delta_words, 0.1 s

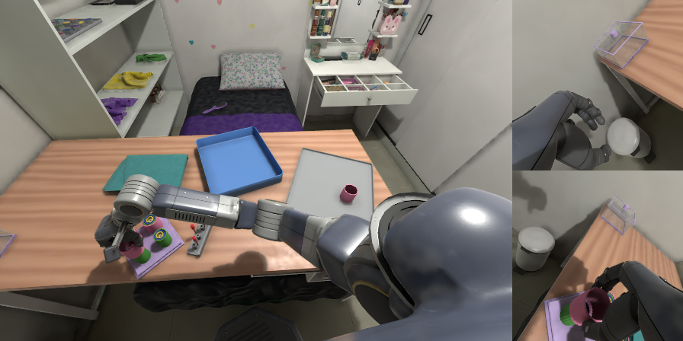R -349 545 210, 0 100 0, -100 0 -2, 43, tips 15 17 125, 23 76 126, 6 75 125, -10 42 56, -22 41 51. L -579 499 -19, 0 100 0, 98 0 -19, 29, tips 14 -25 124, 24 -69 125, 6 -69 125, -10 -40 66, -21 -39 60. Base. Head -26 49. Camera 665, 0 75 66, 100 0 0

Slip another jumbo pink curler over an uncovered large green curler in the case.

R right 1 down 5 close 15t501512499i499494499m500495499r500500500l501500501 L right 0 close 1t500500500m500500500r500500500l500500500 B500500500
